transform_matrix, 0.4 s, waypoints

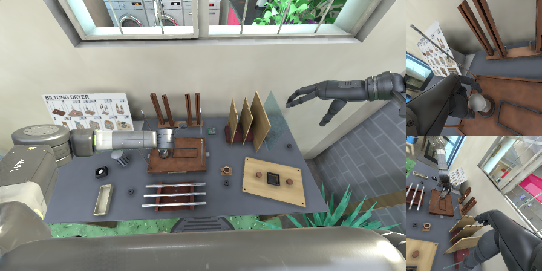R 385 -345 374, 12 17 -98, 56 80 21, 96, tips 15 -12 123, 21 106 124, 4 106 125, -13 107 122, -28 104 102. L 449 188 84, 0 0 -100, -70 -71 0, 15, tips -7 -27 124, 35 -69 126, 6 -45 70, -10 -42 62, -22 -41 56. Base. Head -2 54. Camera 66 -4 712, 59 -2 -81, -3 -100 0
right matrix: -0.821 0.558 0.122 0.385 0.571 0.803 0.170 -0.345 -0.003 0.209 -0.978 0.374; gripper: 0.096; thumb: 0.015 -0.012 0.123; index: 0.021 0.106 0.124; middle: 0.004 0.106 0.125; ring: -0.013 0.107 0.122; little: -0.028 0.104 0.102
left matrix: 0.710 -0.704 -0.001 0.449 -0.704 -0.710 0.001 0.188 -0.002 0.000 -1.000 0.084; gripper: 0.015; thumb: -0.007 -0.027 0.124; index: 0.035 -0.069 0.126; middle: 0.006 -0.045 0.070; ring: -0.010 -0.042 0.062; little: -0.022 -0.041 0.056
base: 0.000 0.000 0.000
head: -0.034 0.941

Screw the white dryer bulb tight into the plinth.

right matrix: -0.821 0.558 0.122 0.385 0.571 0.803 0.170 -0.346 -0.003 0.209 -0.978 0.374
left matrix: 0.709 -0.705 0.000 0.449 -0.705 -0.709 0.001 0.187 0.000 -0.001 -1.000 0.084; gripper: 0.025; thumb: 0.016 -0.021 0.124; index: 0.013 -0.073 0.126; little: -0.021 -0.041 0.056
head: -0.035 0.941
